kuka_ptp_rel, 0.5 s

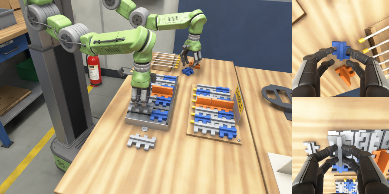R joints 0 6 52 48 130 134 25, 565 -201 945, 0 0 -100, -26 97 0, 7, tips 19 -13 146, 18 10 145, -18 11 145, -18 -12 145. L joints 12 27 21 53 135 126 107, 602 306 908, 0 0 -100, -96 28 0, 31, tips 19 24 147, 18 -24 146, -18 -24 146, -18 24 146. Torso joints 788. Base. Camera 877 -775 1434, -37 73 -58, 88 47 3

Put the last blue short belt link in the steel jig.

R: PTP_REL {A1 0.24, A2 -0.12, A3 0.12, A4 0.01, A5 -0.01, A6 0.03, A7 -0.26}
R: GRIP(0.0)
L: PTP_REL {A1 -0.08, A2 -0.02, A3 0.07, A4 0.03, A5 -0.09, A6 0.14, A7 -0.01}
L: GRIP(31.5)
